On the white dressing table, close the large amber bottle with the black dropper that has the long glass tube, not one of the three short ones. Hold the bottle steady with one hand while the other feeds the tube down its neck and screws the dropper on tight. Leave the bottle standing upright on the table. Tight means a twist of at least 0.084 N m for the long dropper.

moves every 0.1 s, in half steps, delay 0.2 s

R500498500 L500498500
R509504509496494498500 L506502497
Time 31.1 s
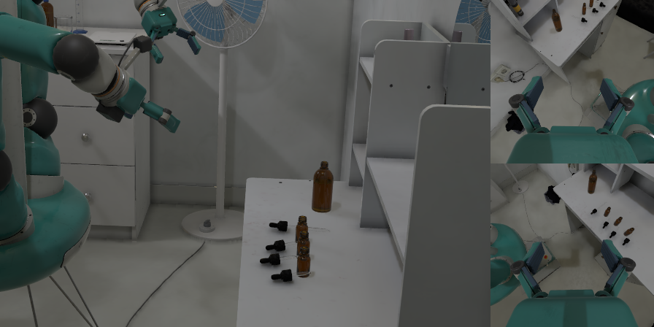C519 R465602606545561565580505441096e384571614 L465599739552565445421511439096e364567781

R524512521491486493500 L517510490498500498500
R535520530485478490500 L528518483496500498500
R540524535481474490500 L534522480496500498500
R542524535479472488500 L536522480496500498500
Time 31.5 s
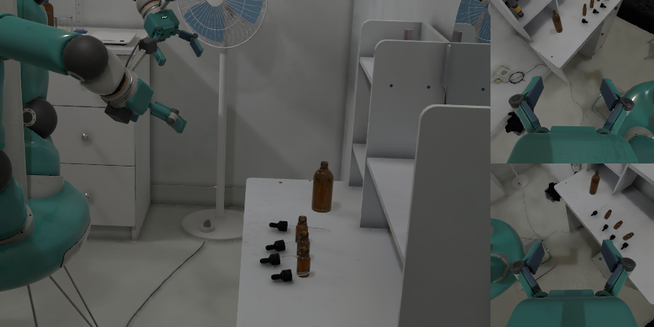C519 R469604610541564565586498448096e387572614 L468602737552564444421511439096e367566780

R542524535479472488500 L539524478494498497500
R540524535479474488500 L541524476494498497500
R541524533481474488500 L541524476494500497500
R539524531481472488500 L539524476494500497500
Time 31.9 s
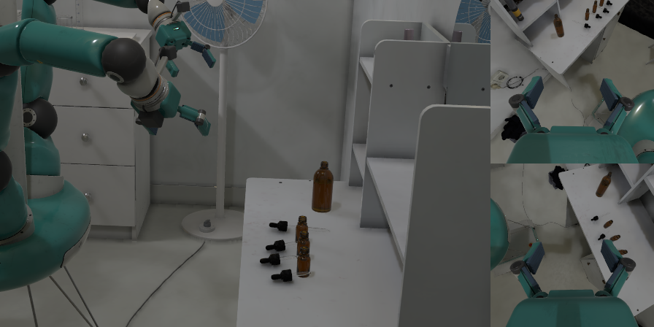C519 R479610617533571563594484469096e396574614 L477607732554561442422510438096e375566779

R537526530479472488492 L539526476494498495500
R537524530479472488500 L539524476494500495500
R535524528481474488486 L539524476494500497500
R535524526481474488500 L541524476494498497500
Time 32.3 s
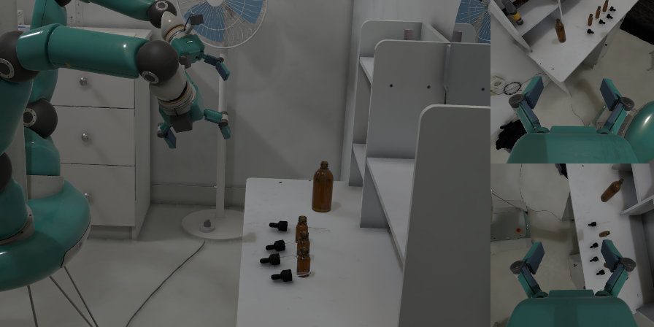C519 R487616624527577558596472493095e404577616 L486613727555557440422509438096e385566778

R533524526479472488490 L539524476494498495500
R531524526479472488500 L539524476494500495500
R532524524481474488493 L539524476492500495500
R532522522481474488500 L539524476492500495500
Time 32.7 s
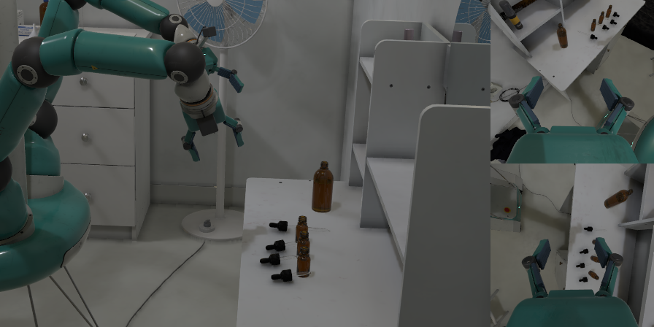C519 R495622630523583551592464517077e412580619 L495619721557554438423508437096e395568776

R530522521479472488493 L539524476494498497500
R528524521479472488500 L539524474494498497500
R528524519481472488494 L539524474492500495500
R526522517481472488500 L537524474492500495500
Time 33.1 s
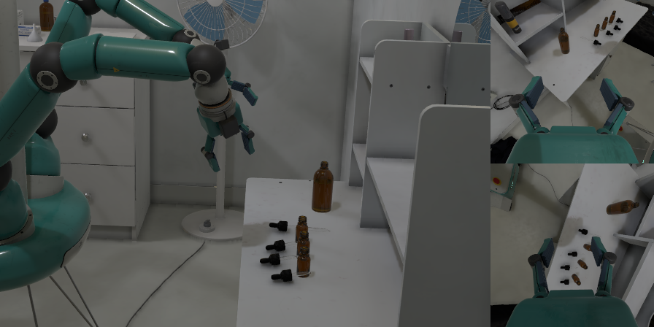C519 R502628634520588542582461542065e419583622 L504625716558549436423507436096e405571773

R526522517479474488494 L539524476492498495500
R524522517479474488500 L537522474492498495500
R523522515479472488493 L537524474492500495500
R523522513479472488500 L537524474492500495500
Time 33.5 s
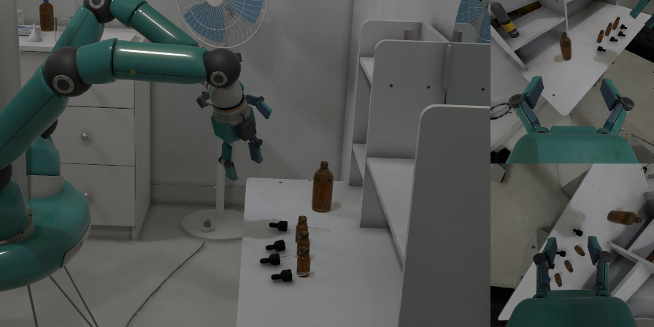C519 R507633638520592533568462563054e424585626 L512631710560544433424506435096e415575770

R523522513481472488496 L537524474492498495500
R521522512481472488500 L537524474492498495500
R519522510479474488500 L537524472491498495500
R517520510479474488500 L537524474491500495500
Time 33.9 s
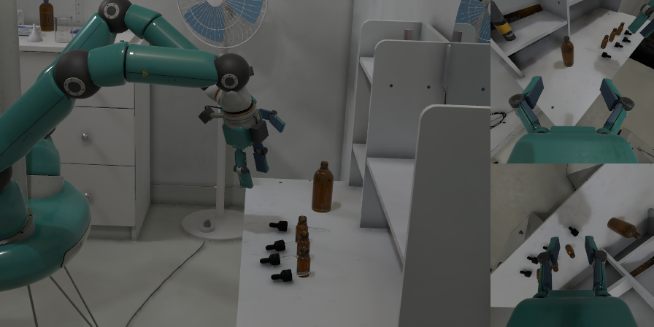C519 R513639641523594524549468581045e427587630 L520637704562538431424505435096e425581766

R517520510479472488500 L535524474491500495500
R517520506481472488500 L533522474491498495500
R515522506481472488500 L531522473491498495500
R513520506479472488500 L529520475493498493500
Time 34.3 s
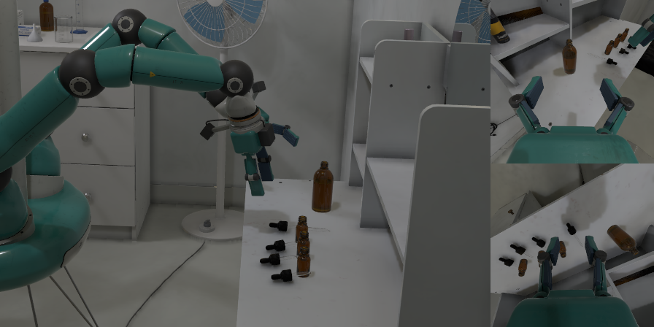C519 R517644643527595514528478593045e429587632 L528643698563531429425502434096e434588762

R513520506479472488500 L527518477493498493500
R512518503481474488500 L523516478491500495500
R510516501483478490500 L520514480492500497500
R508512501485482490500 L518512482492498495500
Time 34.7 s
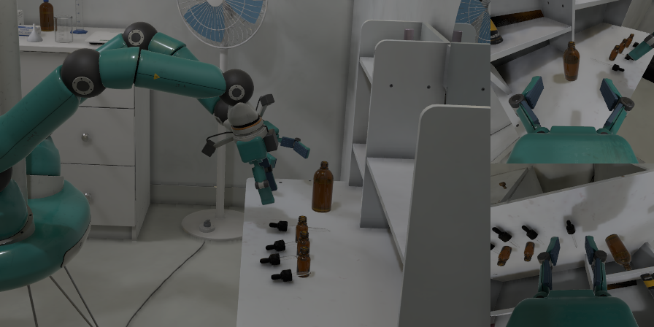C519 R520649644534594506507491599045e429587634 L534648693565524428425501433096e440596758

R504510500489484493500 L514510483492498495500
R502504500492488495500 L509506489
R502500500
L500496498
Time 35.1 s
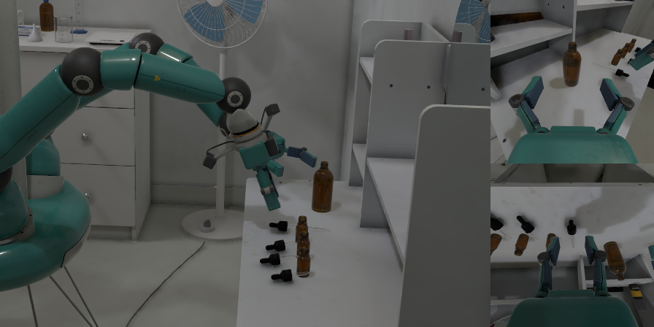C519 R521652644538592502494500600045e429586634 L538651690566520427426500433096e444600755

R498498500
L498498500
hold
hold
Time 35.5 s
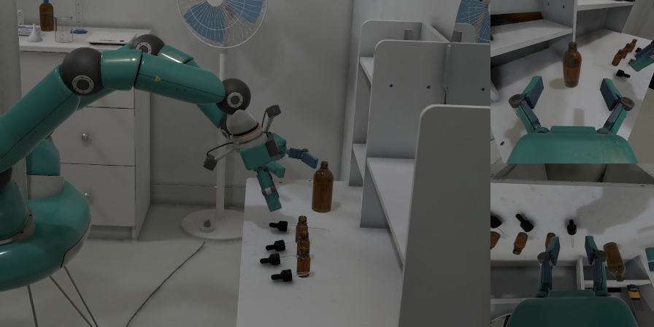C519 R522652644538592502494500600045e429586634 L538651689566520427426500433096e444601755

hold
R498496500
R498494500 L498494500
hold
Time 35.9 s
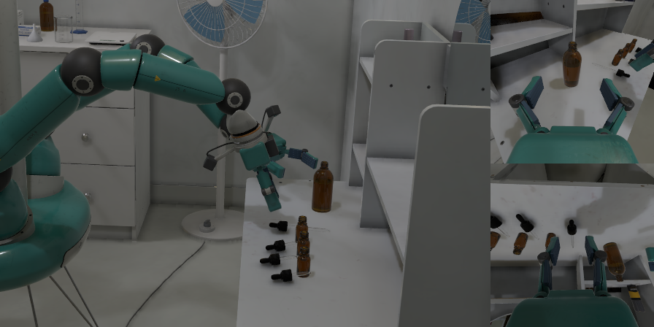C519 R521652644538592502494500600045e429586634 L538651689566520428426500433096e444601755

hold
hold
R504512500 L514502485
R510526501 L527506471
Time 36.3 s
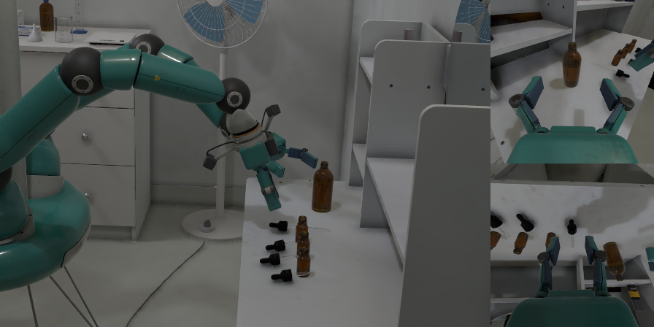C519 R521652644538592502494500600045e429586634 L538651689566520427426500433096e444600755

R514536500 L537512460
R516534502 L539510458498500500486
R514530502 L535508462
R512528501500500498493 L530506467500500498470
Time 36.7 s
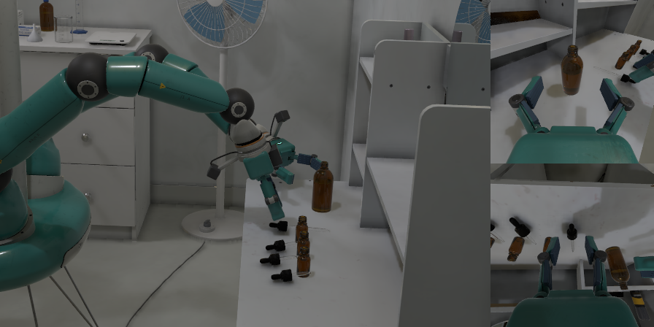C519 R525660644538593502494500600045e432590634 L546654681566519427426499433096e448608748

R508520499 L525502475
R506516501 L518500480
L509498489
hold
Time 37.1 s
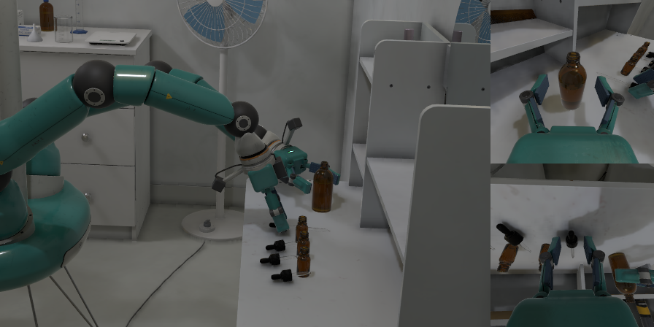C519 R527665644539592503494500600038e435593635 L551655675566519427426500433066e451616743

R498496500
R498496500500500500462 L498496500500500500460
L498498500500500500460
L498496500500500500460
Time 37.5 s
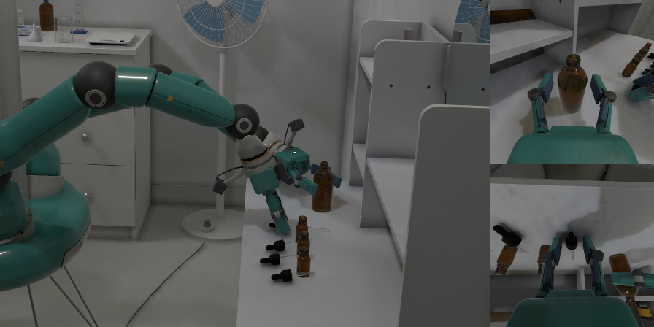C519 R527665644539592502494500600028e435593635 L551655675566519427426500433064e451616742

L498496500500500500460
L500496500500500500460
L498498500500500500490
L498498500500500500490
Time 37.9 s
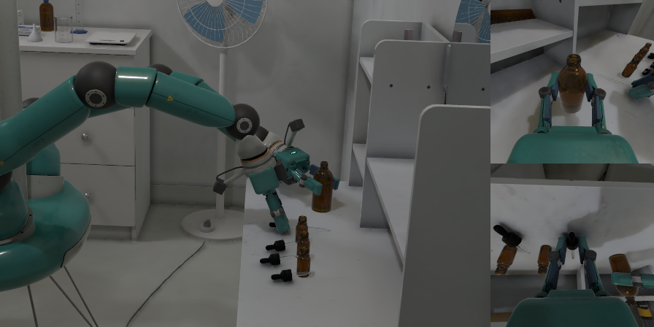C519 R527665644539592502494500600021e435593635 L551655675566519427426500433043e451616742

L498498500500500500490
hold
hold
hold
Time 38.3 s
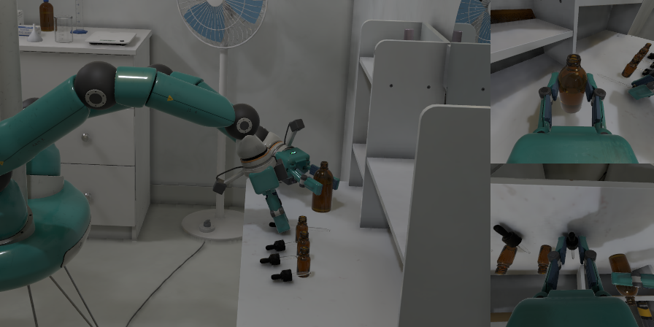C519 R527665644539592502494500600021e435593635 L551655675566519427426500433043e451616742

hold
R478476498504504504500 L494486499
R458452497509510509500 L486476498
R450436500516514516500 L474468497501500494500
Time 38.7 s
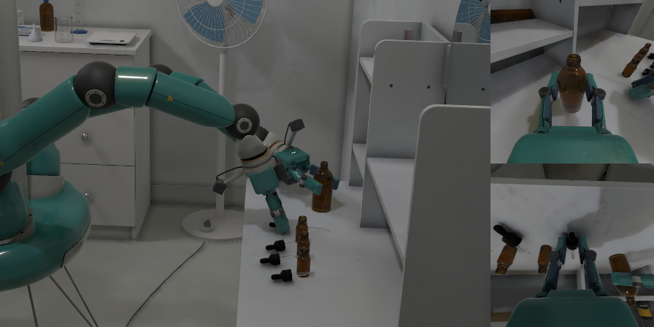C519 R525664644537593503495499600021e434592634 L551655675566519427426500433043e451616742

R449438502522516521500 L466474496501500490500
R451440505526518523500 L464482494501500490500
R453438507526520523500 L460484494501500490500
R455438509526520523500 L457486493501500490500
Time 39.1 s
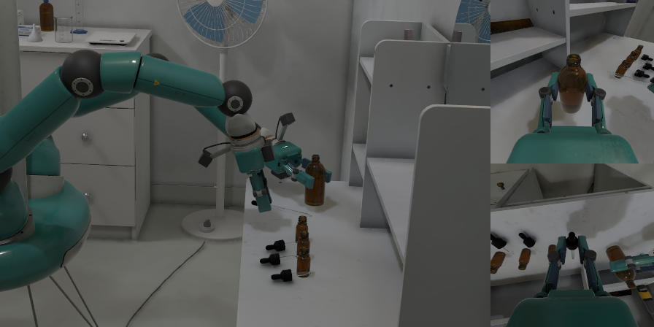C519 R515651644526596513508484598021e428586632 L545650674567516427426504433043e448608744

R456440511526518523500 L457490493501500490500
R460442514526518523500 L458492495501500490500
R464444516524518523500 L458494495501500490500
R468446519524520523500 L458496495501502490500
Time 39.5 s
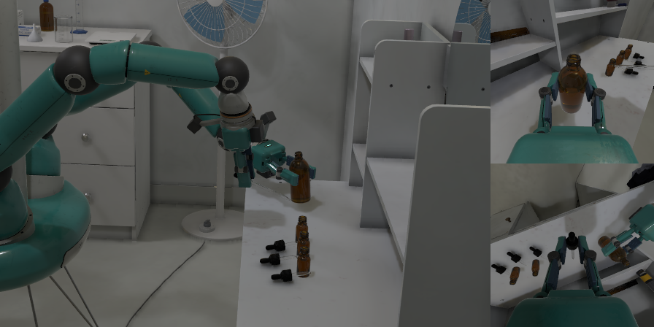C519 R506638647513595528526469592021e426585631 L536649673568512428427510432043e444601745

R470448519524520523500 L458496493501502490500
R472450519526518523500 L460496494501500490500
R475452521526518521500 L462496494501500490500
R479454522524518521500 L464498494503500490500
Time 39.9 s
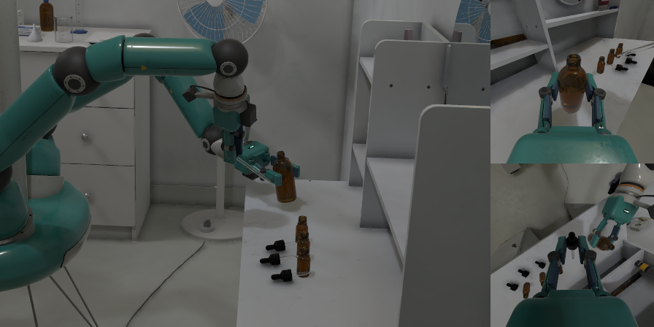C519 R499627651503590544545460580021e427586630 L527648672569507428428516433043e442598746

R481456522524518523500 L468498494501500492500
R485458523526520523500 L470498495501500492500
R489462523526520521500 L474498495501502490500
R493466523524518521500 L478498498501502490500
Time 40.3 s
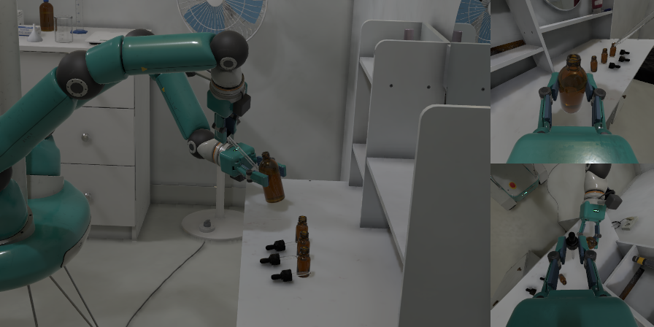C519 R495617656496579562564455562021e428587629 L519649671569503428429522433043e440595745

R495470524524518523500 L484498498501500492500
R499474524526520523500 L490500499501500492500
R504478523526520521500 L494498499501500492500
R508482521524518521500
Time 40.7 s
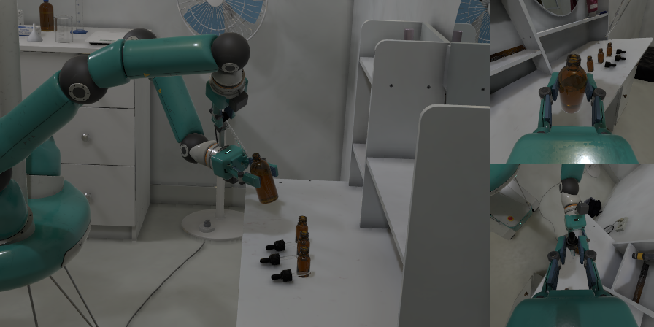C519 R495611661494565576579457543021e429589628 L517649671569500428431527433043e440596745

R510486519524518521500
R512490515522518519500
R513496513519514514500
R519502514511508509500
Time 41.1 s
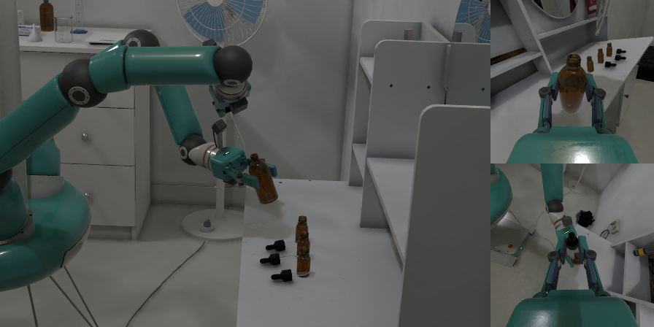C519 R497609665496552585589463527021e430590627 L516649671569499428431528433043e440596745

R521506512506504505500
R515504510
R508500505
R504498502
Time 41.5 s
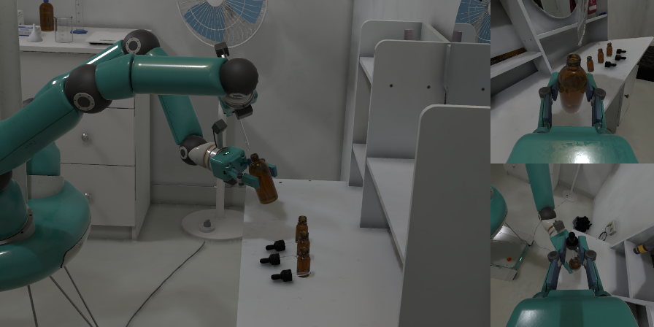C519 R501611668497547588592466521021e433593627 L517649671569499428431528433043e440596745

hold
hold
hold
R500502500
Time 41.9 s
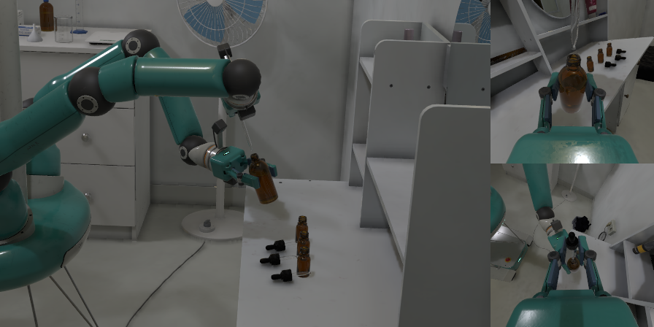C519 R502611668497547588592466521021e433594628 L516649671569499428431528433043e440596745

R504510500
R506520501
R508526501
R512540501498502496500
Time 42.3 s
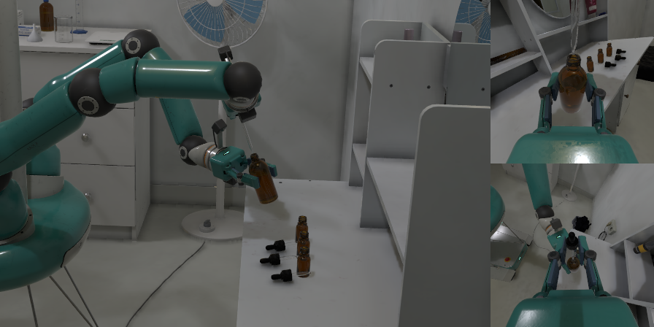C519 R503613668497547588591466522021e434595627 L516649671569499428431528433043e440596745

R516552504497502490500
R518556504497502488500
R518554502496502485500
R518544502495502487500
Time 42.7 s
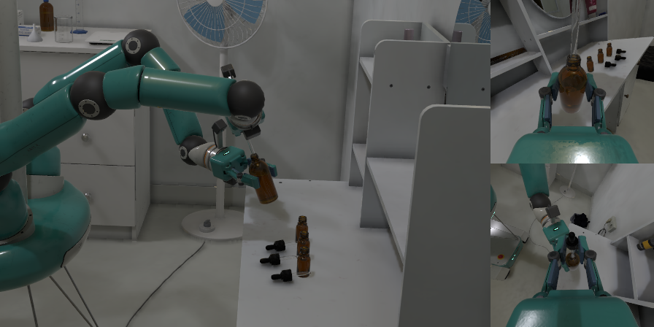C519 R506624669500548588590461521021e435596627 L516649671569499428431528433043e440596745

R516532500497502490500
R512520499
R506510499
R504500500
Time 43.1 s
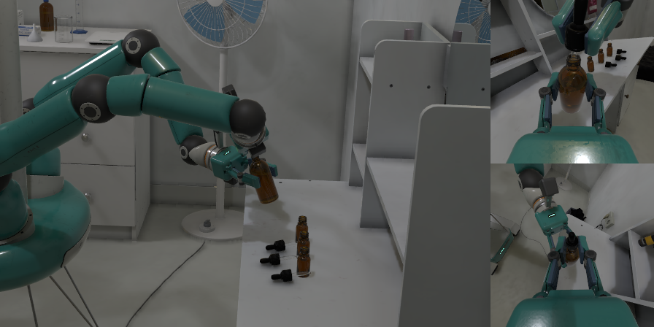C519 R510633669504550587587455521021e436598626 L517649671569499428431528433043e440596745

hold
hold
hold
hold
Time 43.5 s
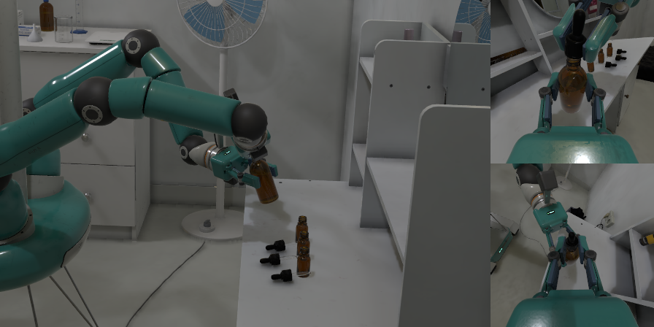C519 R510634669504550587587456521021e436598626 L517649671569499428431528433043e440596745

hold
hold
hold
hold
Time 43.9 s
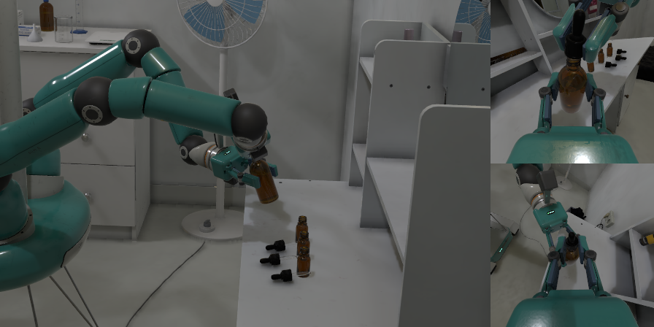C519 R510634669504550587587456521021e436598626 L517649671569499428431528433043e440596745

hold
hold
hold
R500498498502500498500
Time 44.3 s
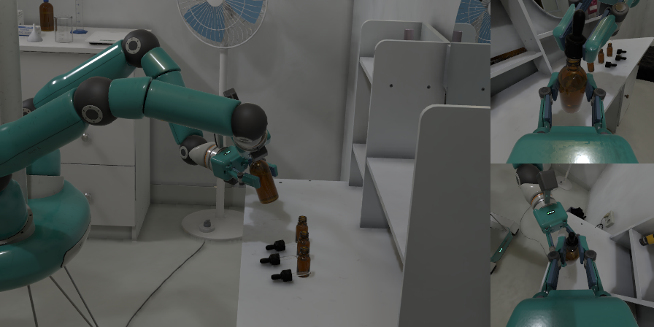C519 R510634669504550587587456521021e436598626 L517649671569499428431528433043e440596745

R502500498504500496500
R504504498
R506506501502500500500
R504506500501498508500
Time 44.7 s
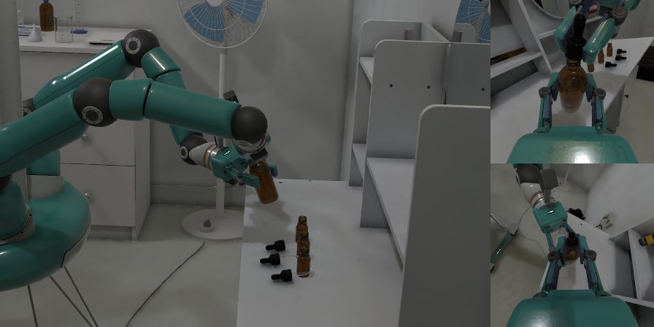C519 R510635669504548588586454521021e437599626 L517649671569499428431528433043e440596745

R502504500502498516500
R500504500502500518500
R500502502502500514500
R500498500501500508500 L498496500
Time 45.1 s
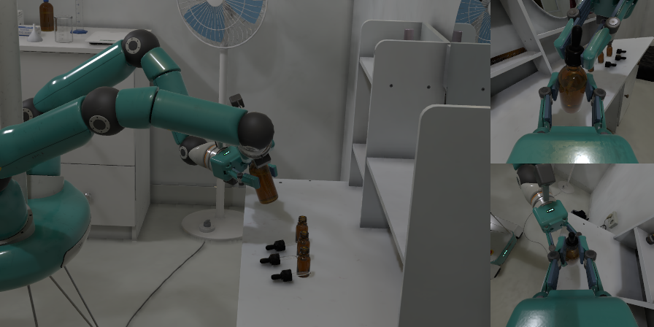C519 R511637669499547588590463521021e440605627 L517649671569499428431528433043e440596745

hold
hold
R498498502
hold
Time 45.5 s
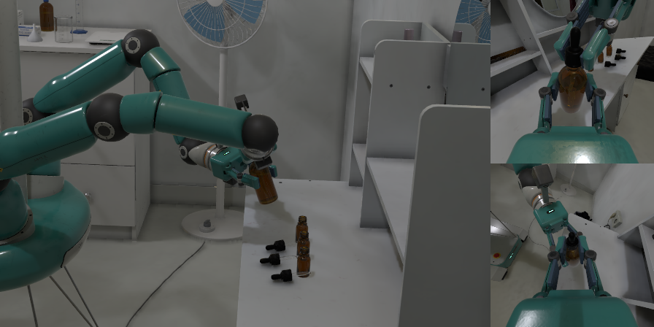C519 R511637669497547588591465521021e442606627 L517649670569500428431527433043e440596745

hold
hold
hold
R498498502500500502513
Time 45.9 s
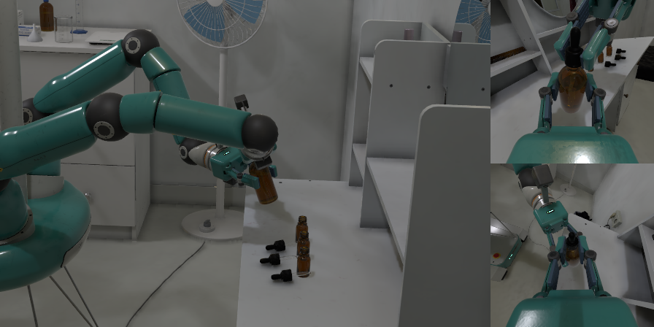C519 R511637669497547588591465521021e441606627 L517649671569500428431528433043e440596745

hold
hold
hold
hold
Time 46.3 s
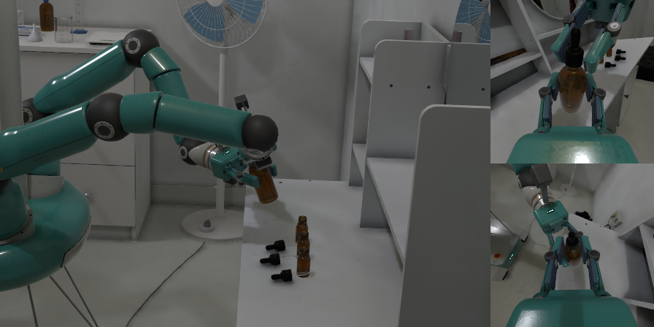C519 R511637669497547588592466521034e442606627 L516649670569499428431528433043e440596745

R498494500490502497500
R498492500475506493500
R496490502467508490500
R496492502465508490500
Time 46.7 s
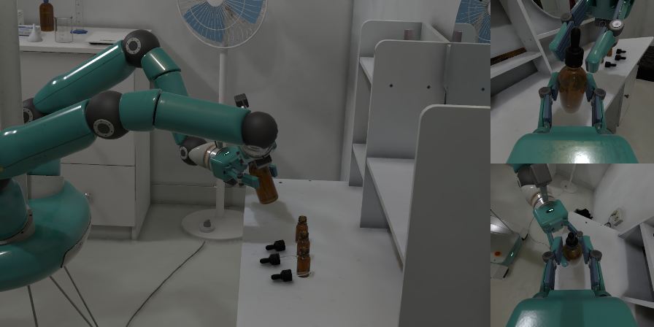C519 R511637669500554584591466522034e440603628 L517649670569499428431528433043e440596745

R498494502463504490500
R498494504463502490500
R498494504463500490500
R498496502463496488500
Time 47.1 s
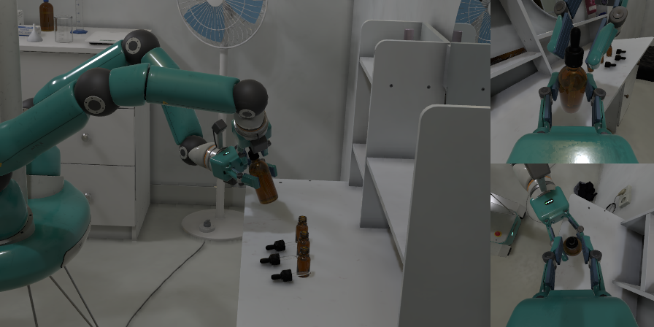C519 R511636670508576564589466529034e435593632 L517649671569499428431528433043e440596745

R498496502463494486500
R498496504465494486500
R498496504465492486500
R498498502467490486500
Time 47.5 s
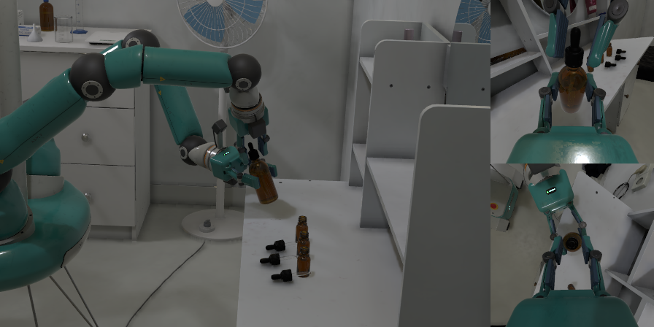C519 R511636670514590542585467542034e431588638 L516649670569499428431528433043e440596745

R498498502468488484500
R498496502468486482500
R498496504470484483500
R498498502472484483500
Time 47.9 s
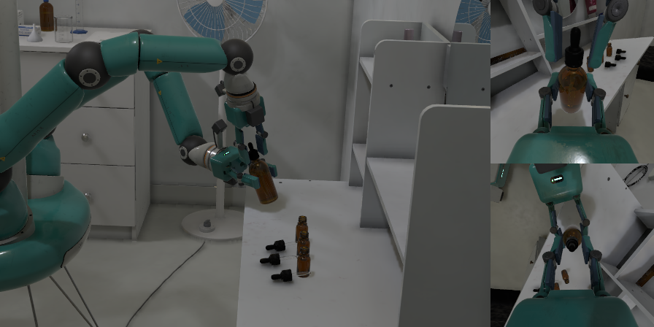C519 R511636670521595523577469556034e428584643 L516649670569499428431528433043e440596745

R498498502472484481500
R498498502474480481500
R498496502472456485500
R498498500467424490500
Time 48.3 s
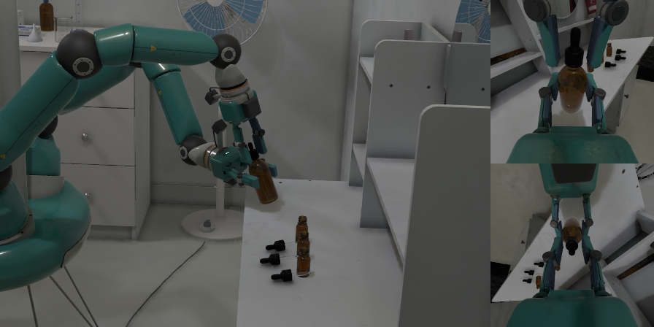C519 R511636671532594507565473571034e423579645 L516649671569499428431528433043e440596745

R498498500464406494500
R498496500464400496500
R498496500464400496500
R498498500462400494500
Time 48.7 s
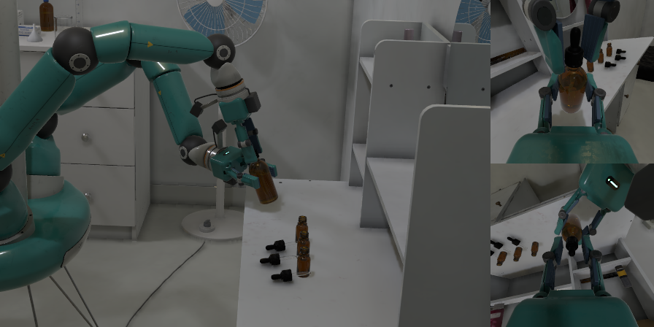C519 R511636671534594504506493600034e423579645 L516649670569499428431528433043e440596745

R498498500462398494500
R498496500464398496500
R500496500464400496500
R500496500462400494500
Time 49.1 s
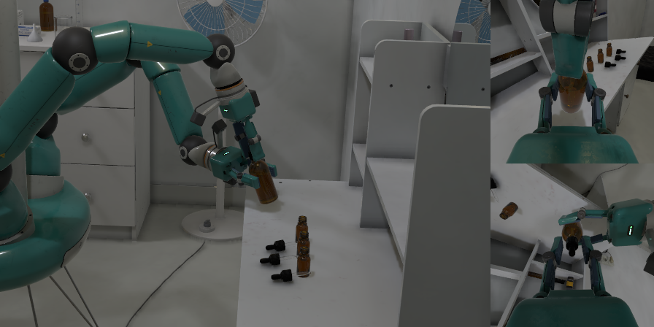C519 R510636671534594505436519575034e422579645 L516649671569499428431528433043e440596745

R498496500462398494500
R498496500464400496500
R498498500474428497500
R498498500488468499500
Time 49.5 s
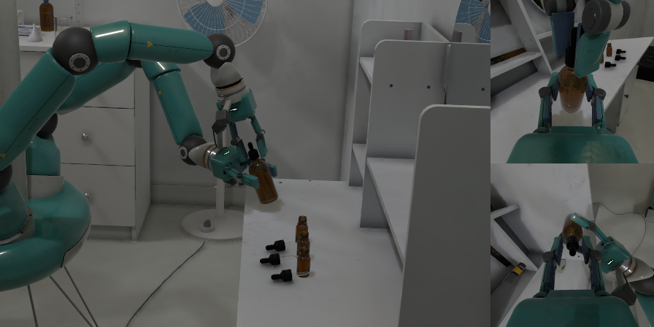C519 R511636671534594504406534504034e423579645 L516649670569499428431528433043e440596745

hold
R498496500500500500482
hold
hold
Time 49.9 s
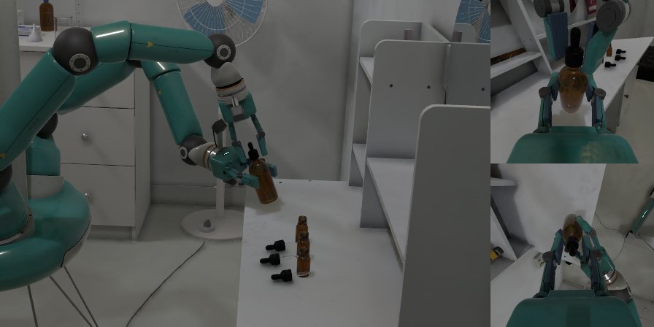C519 R510636671534594504407534489034e423579645 L516649670569499428431528433043e440596745

hold
hold
hold
R500498500500502498500
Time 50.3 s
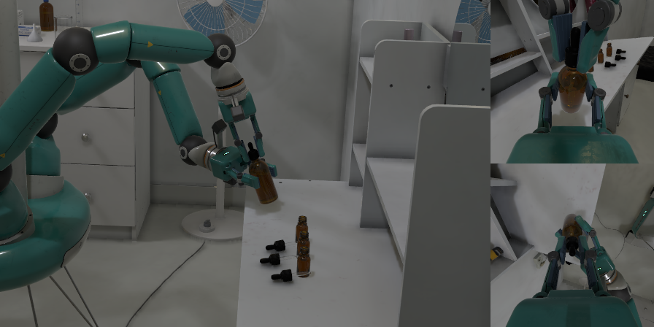C519 R510636671533594504406534489021e423579645 L516649670569499428431528433043e440596745

R500498500512532501493
R500496500526574503504
R500498500536598504500
R498498502538604504500
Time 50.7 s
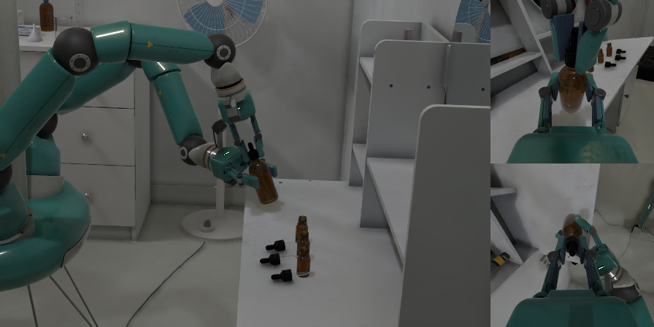C519 R511636671534594504407532517021e423579645 L517649670569499428431528433043e440596745

R498498500538604504500
R500498500538604504500
R500498500538606504500
R500496500538606504500
